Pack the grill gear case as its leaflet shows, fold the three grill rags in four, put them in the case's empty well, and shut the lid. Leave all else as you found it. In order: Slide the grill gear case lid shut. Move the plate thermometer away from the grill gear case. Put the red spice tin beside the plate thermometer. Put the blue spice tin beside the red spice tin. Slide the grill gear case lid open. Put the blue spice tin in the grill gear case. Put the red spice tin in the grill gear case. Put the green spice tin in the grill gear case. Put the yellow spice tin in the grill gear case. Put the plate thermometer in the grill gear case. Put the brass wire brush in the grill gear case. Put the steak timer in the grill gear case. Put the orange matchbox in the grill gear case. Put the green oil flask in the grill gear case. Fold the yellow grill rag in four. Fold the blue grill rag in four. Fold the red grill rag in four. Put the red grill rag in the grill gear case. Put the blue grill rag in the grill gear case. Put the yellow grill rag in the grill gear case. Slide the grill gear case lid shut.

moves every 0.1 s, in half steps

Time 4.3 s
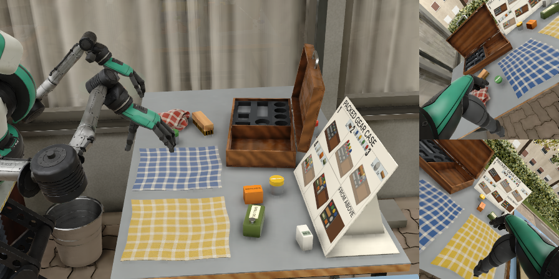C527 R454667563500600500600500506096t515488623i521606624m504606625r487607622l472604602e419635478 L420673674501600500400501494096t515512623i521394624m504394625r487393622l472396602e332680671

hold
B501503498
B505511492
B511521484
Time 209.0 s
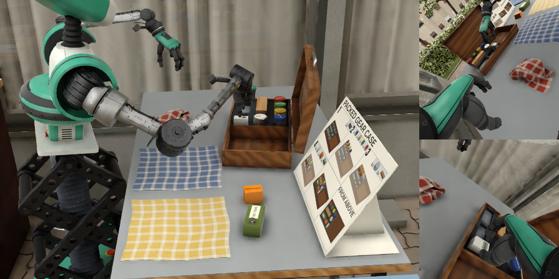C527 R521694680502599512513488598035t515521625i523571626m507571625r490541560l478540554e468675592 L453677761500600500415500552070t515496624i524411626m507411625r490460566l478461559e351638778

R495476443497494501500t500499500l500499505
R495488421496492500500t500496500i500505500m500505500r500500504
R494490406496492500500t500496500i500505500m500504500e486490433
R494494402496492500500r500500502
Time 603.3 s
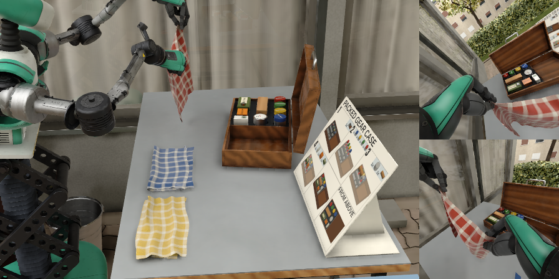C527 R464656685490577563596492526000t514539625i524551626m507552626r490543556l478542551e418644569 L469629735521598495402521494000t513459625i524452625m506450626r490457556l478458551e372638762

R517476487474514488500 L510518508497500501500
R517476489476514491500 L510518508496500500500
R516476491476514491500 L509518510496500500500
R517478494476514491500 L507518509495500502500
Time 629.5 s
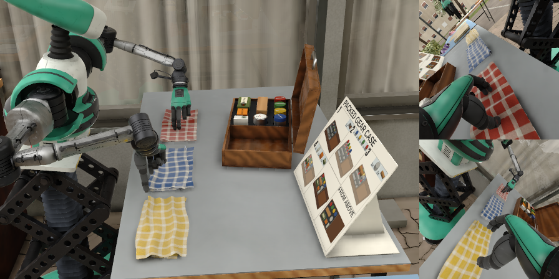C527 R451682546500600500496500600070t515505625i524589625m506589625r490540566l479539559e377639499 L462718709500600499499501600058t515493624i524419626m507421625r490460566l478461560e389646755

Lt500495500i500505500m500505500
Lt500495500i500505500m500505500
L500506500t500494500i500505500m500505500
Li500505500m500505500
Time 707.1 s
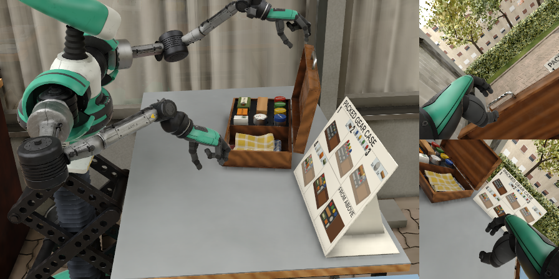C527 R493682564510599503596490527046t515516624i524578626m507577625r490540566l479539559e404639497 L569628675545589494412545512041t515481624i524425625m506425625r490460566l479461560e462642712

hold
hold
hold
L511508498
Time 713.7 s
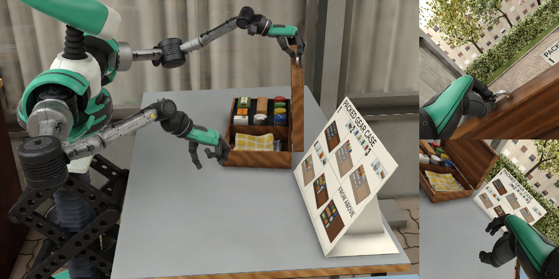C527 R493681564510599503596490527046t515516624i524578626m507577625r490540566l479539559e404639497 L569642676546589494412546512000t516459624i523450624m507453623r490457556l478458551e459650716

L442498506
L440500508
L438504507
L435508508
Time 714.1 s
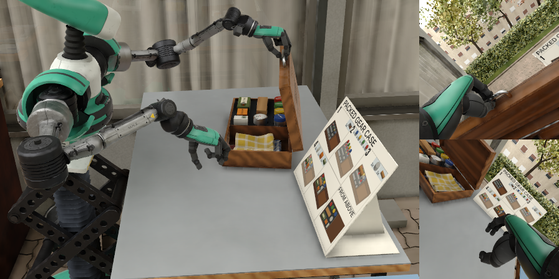C527 R493682564510599503596490527046t515516624i524578626m507577625r490540566l479539559e404639497 L557643677546589494412546512000t516459624i523450624m507453623r490457556l478458551e452654724

L435512508
L435516508
L435522508
L435526508
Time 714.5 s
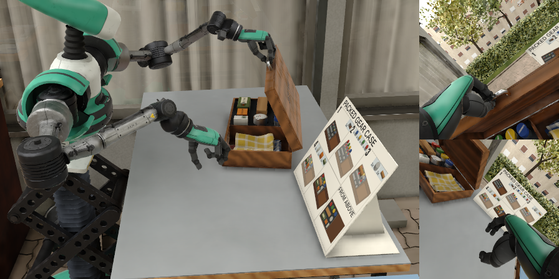C527 R493682564510599503596490527046t515516624i524577626m507577625r490540566l479539559e404639497 L544647679546589494412546512000t516458624i523449624m507453623r490457556l478458551e444657733

L437530509e446504544
L439534510e444498541
L442538508499500502500e443496539
L444540507e442494536
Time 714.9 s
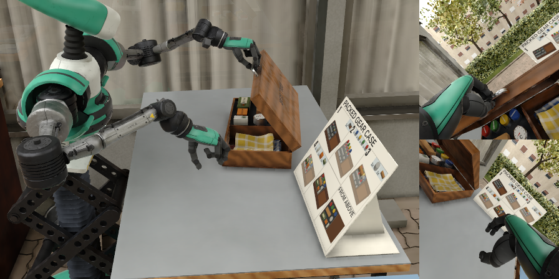C527 R493681564510599503596490527046t515516624i524578626m507577625r490540566l479539559e404639497 L532654681546589494412546512000t516458624i523449624m507453623r490457556l478458551e432657741

L446546508
L449548507
L453550506
L457550506
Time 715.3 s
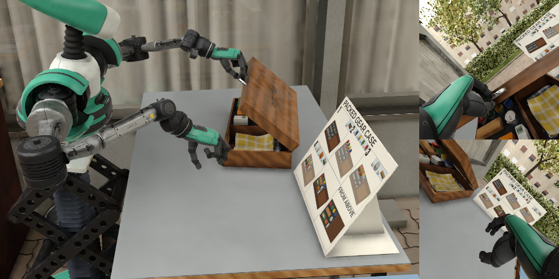C527 R493681564510599503596490527046t515516624i524578626m507577625r490540566l479539559e404639497 L521664682546589494412546511000t516458624i523449624m507453623r490457556l478458551e420654747

L461552507
L464552506
L469552503m499507497
L473550503500500500500
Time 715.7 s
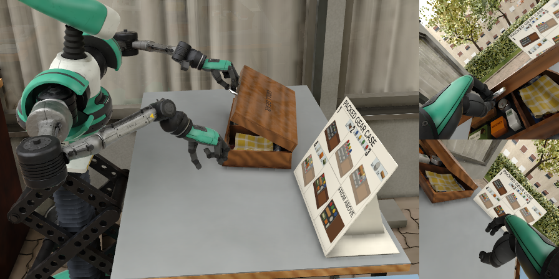C527 R493681564510599503596490527046t515516624i524578626m507577625r490540566l479539559e404639497 L514674683545589494412546512000t516458624i523450624m507453623r490457556l478458551e412649751

L475548504
L478548502t501480491i498508496
L482546502i498508497
L484544503
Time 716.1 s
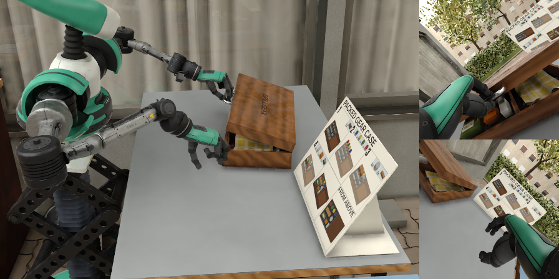C527 R493681564510599503596490527046t515516624i524578626m507577625r490540566l479539559e404639497 L509684683546589494412546512000t517458624i522450624m507453624r490457556l478458551e408646752

L489540502
L490538503i499509496
L493534502t500484494i499507497m498505497r500499499l500499499
L495530502t500493497i500502499m498501499r500499498l500499498
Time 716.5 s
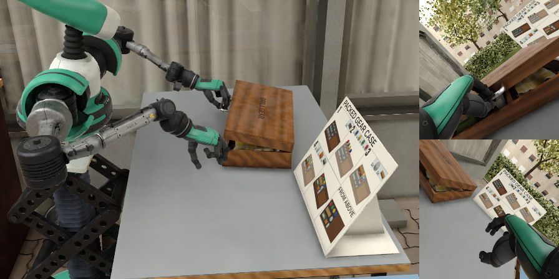C527 R493681564510599502596490527046t515516624i524578626m507577625r490540566l479539559e404639497 L507692684546589494412546512000t517458624i523450624m507454624r490457556l478458551e407647752

L496526500t499498499i500499501m498498501r500499499l500500499
L497522501i500499500r500501502l501501502
L497518501r500502504l501502504
L499514502t500492498i500502499m500501500r500502505l501502504
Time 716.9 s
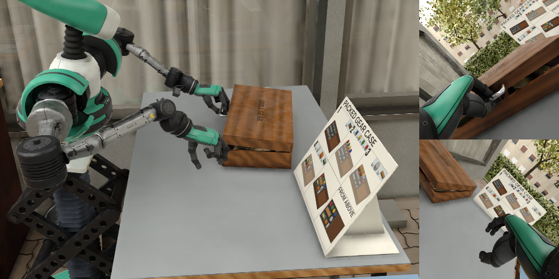C527 R493681564510599502596490527046t515516624i524578626m507577625r490540566l479539559e404639497 L506697684546589494412546512000t516460624i523449625m505453624r490458557l478458552e406648752

L500508500t501484494i499506498m500505498r500501502
L502504501t502479491i498509496m499507496r500499500l501500500
Lt501479491i497509496m500507495r500499498l500499498
Lr500499498
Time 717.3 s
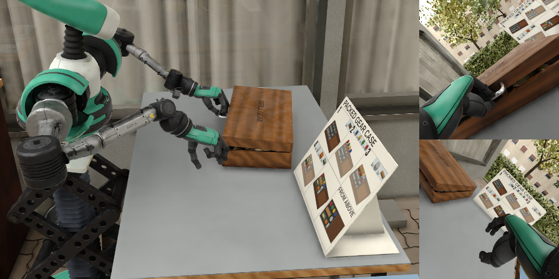C527 R493681564510599502596490527046t515516624i524578626m507577625r490540566l479539559e404639497 L506699684545589494412546512000t516457623i524450624m504456622r490458558l479459553e406648752

Lm501504497r500499498
Lm499504498l500499499
L503500499r499499499
L503502499
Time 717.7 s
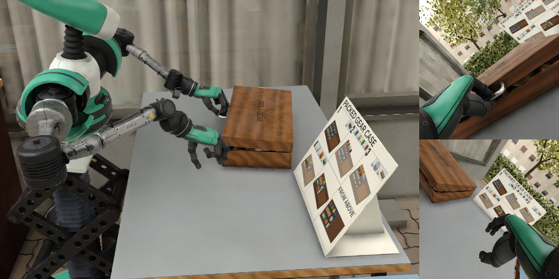C527 R493681564510599502596490527046t515516624i524578626m507577625r490540566l479539559e404639497 L506699684546589494412546512000t516456623i523449625m506457622r490457557l478458551e406648752

L500504500t501482492
L500506500t500491496i499504498m499500500r500499498l500499498
L500506500t499500499i501500500m500495502
L500506500i501500500m500495502r500501500l501501500
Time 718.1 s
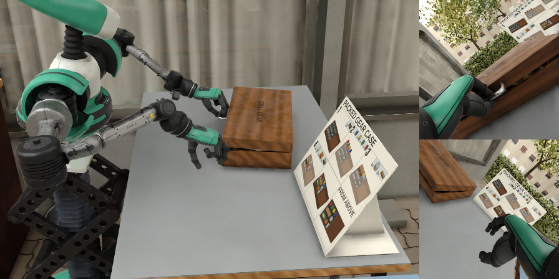C527 R493681564510599502596490527046t515516624i524578626m507577625r490540566l479539559e404639497 L506700684545589494412546512000t516457623i523448625m505456623r490456555l478457550e406649752

L500504500m500496502r500502503l501502503
L500504500r500502504l501502504
L500504500t499490497i498504498m499501500
L500506500t500482493i497508497m499504498
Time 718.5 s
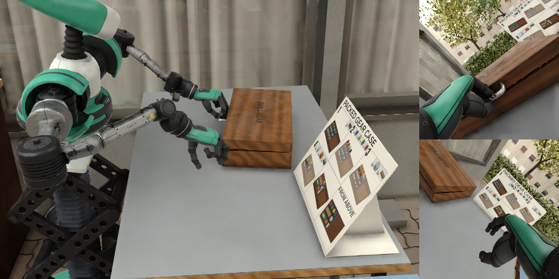C527 R493681564510599502596490527046t515516624i524578626m507577625r490540566l479539559e404639497 L506702684546589494412546512000t517458623i524448625m505455623r490458559l478459553e407649752

L500506500t501481492i497509496m500505497r500499499l500500499
L502506501r500499498l500499498
L502506501
L503506499t501483493i498510496r500500498
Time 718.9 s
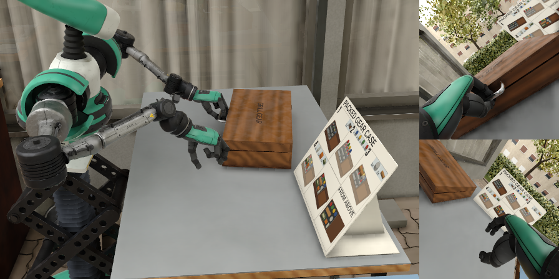C527 R493681564510599502596490527046t515516624i524577626m507577625r490540566l479539559e404639497 L505703684545589494412546512000t516455622i523449625m505457622r490457557l478458552e406650752

L503506499l500500499
L502506501
L504506501i497509496r500499499
L504506500t500492497i498505498m500500501r500499498l500499498
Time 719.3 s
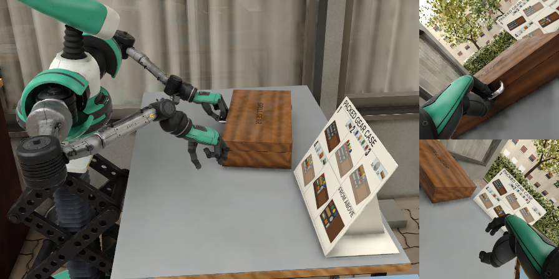C527 R493681564510599502596490527046t515516624i524577626m507577625r490540566l479539559e404639497 L505705684546589494412546512000t516455623i524449625m505457622r490457556l478458551e407651752

L503506499t499501500i499500500m501496503
L502500501t500493497i499505498m500499500r500500501l501500501
Lt501484493i498509496m500503497
Lt501482493i497511496
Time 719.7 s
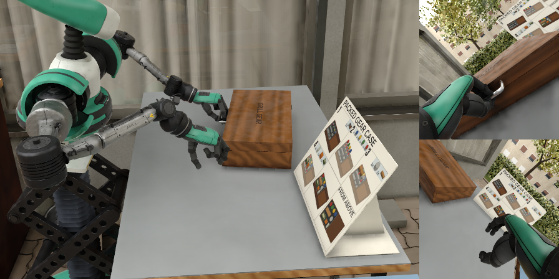C527 R493681564510599502596490527046t515516624i524578626m507577625r490540566l479539559e404639497 L505705684546589493412546512000t516455623i524448625m505457622r490457556l478458551e407651752

Lm500504498
Lr500500499
hold
L503498499t501487494i498508496m500501499r500501500
L501498498t500500498i500498498m501490501r500502504l501501503
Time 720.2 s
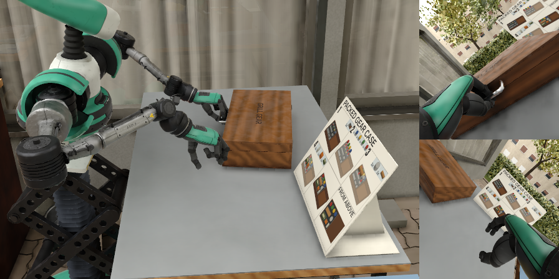C527 R493681564510599502596490527046t515516624i524578626m507577625r490540566l479539559e404639497 L505705684546589494412546512000t516455623i523448626m505457622r490457556l478458551e407651752

L498498499t499514501i500491499m501483503r500502508l501503505
L498498499t499520502i501486501m501479504r500502507l500502504
L500496500i501487501m501478504
Li500491501m500475504r500500502l500500502
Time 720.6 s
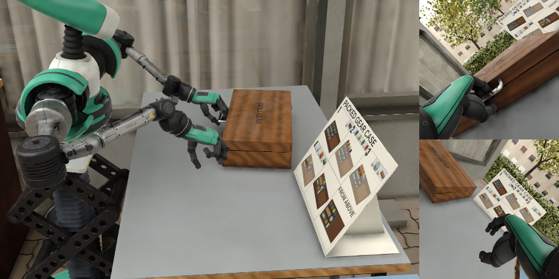C527 R493681564510599502596490527046t515516624i524577626m507577625r490540566l479539559e404639497 L504705684546589493412546511014t516471624i524436626m506448622r490460564l478461556e406650752

L504498500m500473503r500500502
L506498500i499497500m500473503
L508500503i500499500m500476503l500500502
L508500503m500477503r500500501
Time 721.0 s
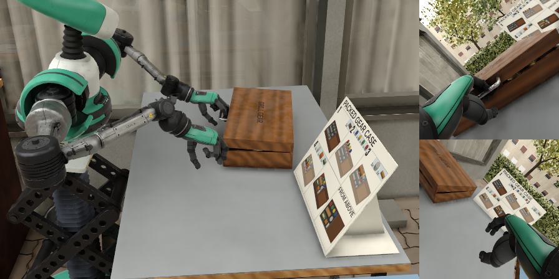C527 R492681564510599502596489527046t515516624i524578626m507577625r490540566l479539559e404639497 L503704684547588494413547512026t515475625i523431626m506436623r490460566l479461558e406649752

Li500501500m501477503
hold
Lm501477503
Lr500501500
Lm501477504
hold
Lm501476504
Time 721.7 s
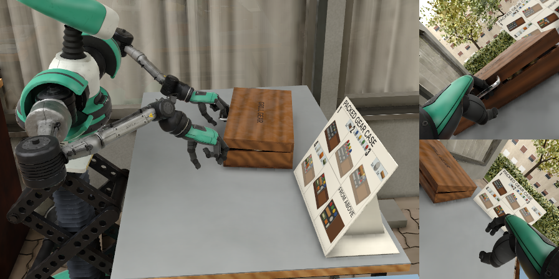C527 R493681564510599502596490527046t515516624i524578626m507577625r490540566l479539559e404639497 L502704684546589494412546511028t515475625i523432626m506433624r490460567l478461559e406649752

hold
hold
L510496502
L508492503m500478503r499500499
L508488503
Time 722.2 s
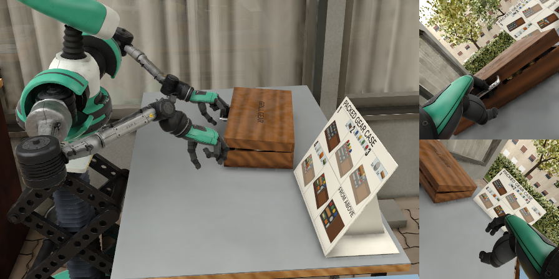C527 R493681564510599502596490527046t515516624i524578626m507577625r490540566l479539559e404639497 L502704684545589493412546512029t515475625i523432626m507430626r490460566l478461559e405648752

L506486502
L504486501
L503486503m500481502
L501486503m500483502
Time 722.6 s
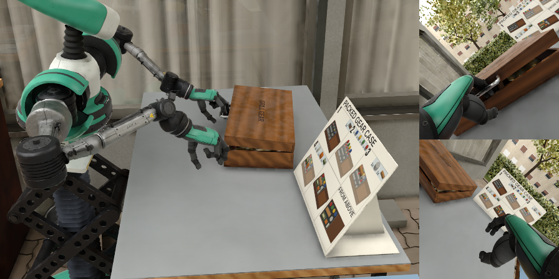C527 R493681564510599502596490527046t515516624i524578626m507577625r490540566l479539559e404639497 L502701684545589494412546512032t515475625i524429626m507427627r489460566l478461559e405646753

L501486503i500503499m500485501r501499500
L499486502i500504499m500487501
L497486501i500506499m500489500
L496486500i500507499m500491500
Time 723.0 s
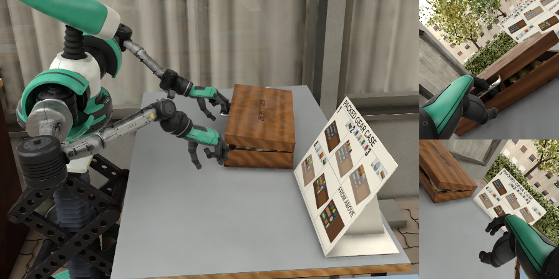C527 R493681564510599502596490527046t515516624i524578626m507577625r490540566l479539559e404639497 L501699684545589494412546512035t515475625i524428626m507423627r490459566l478461559e404643753

L496486500m500494500
L496486500i499507499m500497500
L494486500m499500500
L491486501i499508499m500502500
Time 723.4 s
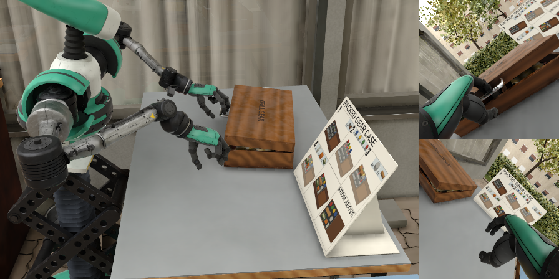C527 R493682564510599502596490527046t515516624i524578626m507577625r490540566l479539559e404639497 L501697685545589494412546512035t515475625i524429626m506421627r490459566l478461559e404641753

L498498499i499508498m500504499
L500504500i499503499m500508499
L500506500i500497501m500508499
Li500495501m500506499
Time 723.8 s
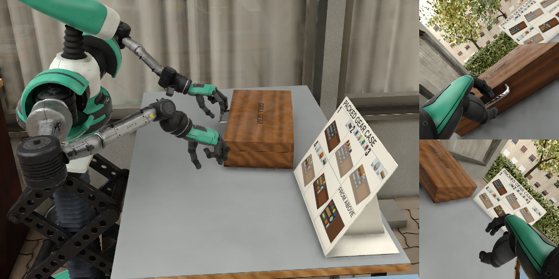C527 R493681564510599502596490527046t515516624i524578626m507577625r490540566l479539559e404639497 L501697685545589494412546512028t515475625i523434625m506430626r490459566l478461559e404641753

hold
hold
L498498499
R498498499t500497500i500502500m500502500 L493486502501500503500
R496498499m500503500 L490470503502500507500t500501500i500499500m500499500
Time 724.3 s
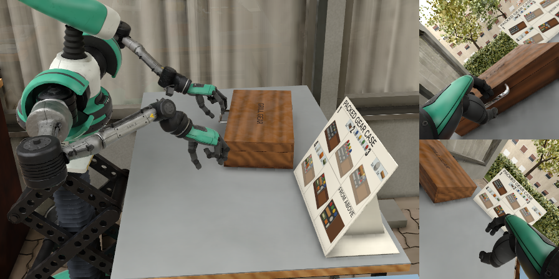C527 R493681564510599502596490527047t515516624i524578626m507578625r490540566l479539559e404639497 L500696685545589494412545512029t515475625i523432625m506431625r490459566l478461559e403640753

R495496496t500495500i500505500m500505500 L486458510502500511500
R493496495t500498500i500502500m500502500 L480452520501500513500t500503500i500498500m500498500
R493496495t500494500i500507500m500506500 L474456542503500514500t500507500i500494500m500494500
R491496497t500498500i500502500m500502500 L469462561503502514500t500502500i500498500m500498500
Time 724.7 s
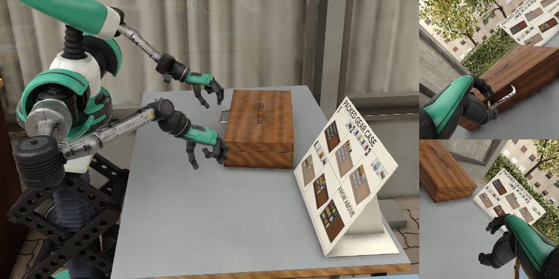C527 R492681563510599503596490527055t515512624i524582626m507582625r490540566l479539559e402639497 L496688689537593495408537513034t515478625i523429625m506429625r490459566l478461559e398625752

R491494495t500493500i500507500m500507500 L466470575503504516500t500506500i500494500m500494500
R491494495t500498500i500501500m500502500 L463470582502504518500t500501500i500498500m500499500
R493496495t500493500i500507500m500507500 L463470582502504518500t500507500i500493500m500493500
R493496495t501497500i500502500m500502500 L467472579503504516500t500501500i500499500m500499500
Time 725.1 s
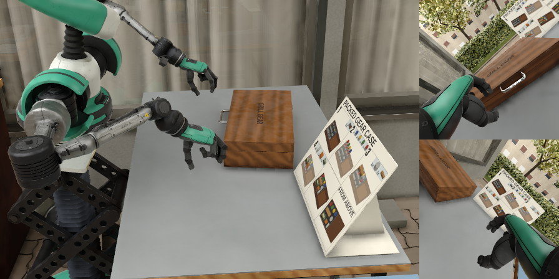C527 R490680563510599502596490527066t514507624i524587626m507587625r490540566l479539559e400639497 L488682705526597496405526516043t515482625i523424625m506424625r490459566l478461559e386599741

R495496496t501492500i500507500m500507500 L475478563502502511500t500506500i500494500m500494500
R496498499t500491500i500508500m500509500 L482484544501502509500t500510500i500490500m500491500
R498498499t500492500 L486488533500502506500t500515500i500485500m500485500
R498498499 L488488532500502506500t500515500i500486500m500486500e504472467
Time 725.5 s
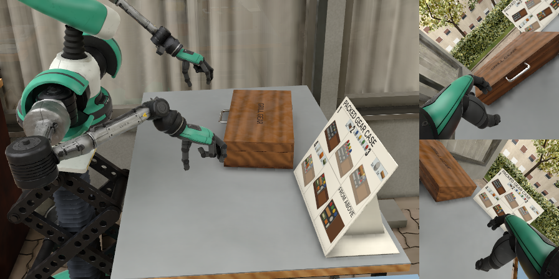C527 R489679562510599503596490527085t515497625i524597626m507597625r490540566l479539559e399638496 L483678716519598497404520518064t515492625i524413626m506414626r490459566l478461559e386584727

R496498499t500497500i500503500m500502500 L486488531502502507500t500501500i500501500m500500499e491490484
R496498499m500502500 L481486540503502510500t500501500i500499500m500499500e481500495
R496498499t500497500i500503500m500503500 L478484549501502509500t500504500i500496500m500496500e474506501
R496498499 L481486546501500509500t500512499i500490500m500488500e478506501
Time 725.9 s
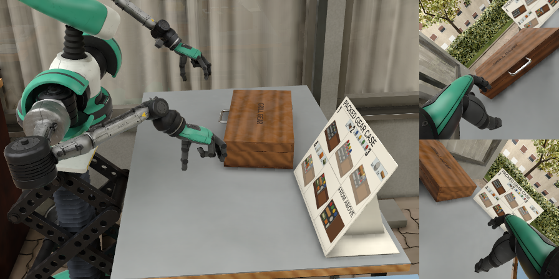C527 R489679562510599503596490527092t515493624i524600626m507600625r490540566l479539559e398638496 L480675724514599498403514519076t515498625i524408626m506408626r490459566l478461559e382583725

R496498499 L486490533502500507500t500510499i500492500e485504501
L492494516i500494500
L498496506501500503500m500498500
Li500499500
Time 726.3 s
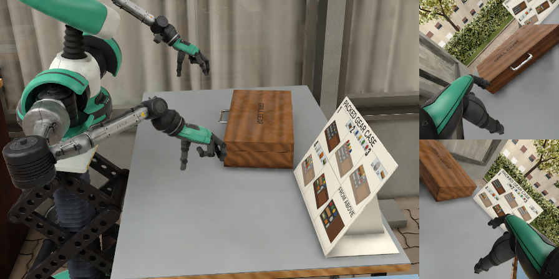C527 R488679561510599503596490527094t515492624i524601626m507601625r490540566l479539559e397638496 L477674728511599498402511519095t515508624i524398625m506399625r490459566l478461559e380583725

hold
hold
hold
hold
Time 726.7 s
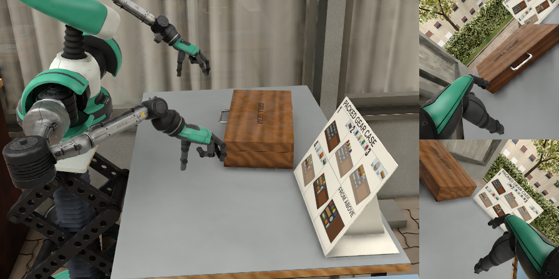C527 R488679561510599503596490527094t515492624i524601626m507601625r490540566l479539559e397638496 L478674728510599498402510519095t515508624i524398626m506398625r490459566l478461559e381583725

hold
hold
hold
hold
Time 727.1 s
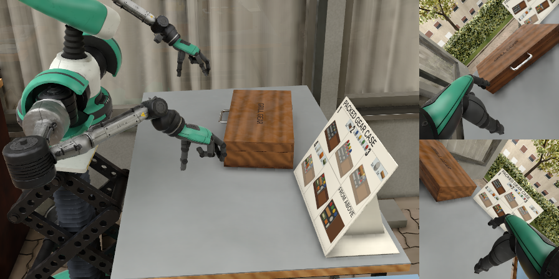C527 R488679561510599503596490527094t515492624i524601626m507601625r490540566l479539559e397638496 L478674728510599498402510519095t515508624i524398626m506398625r490459566l478461559e381583725

done
